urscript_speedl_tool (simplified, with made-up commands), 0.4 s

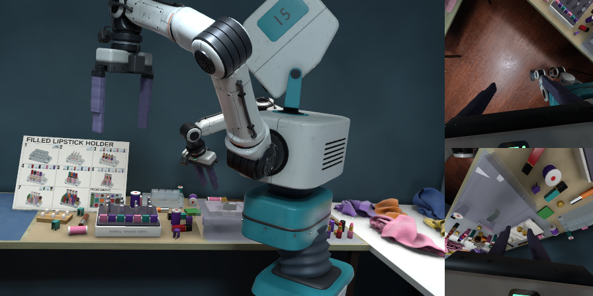R -6 449 1622, 33 83 44, -79 -1 61, 46. L -215 148 971, 0 100 0, 54 0 84, 128. Base. Camera 1390, 2 18 98, 100 -9 0

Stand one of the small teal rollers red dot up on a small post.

right: speedl(in_tool([-0.158, -0.189, 0.116, 0.55, 0.39, 1.05]), a=5)
right: rq_move(164)
left: speedl(in_tool([0.000, 0.000, 0.000, 0.00, 0.00, 0.00]), a=5)
left: rq_move(0)
set_base([0.000, 0.000, 0.000])
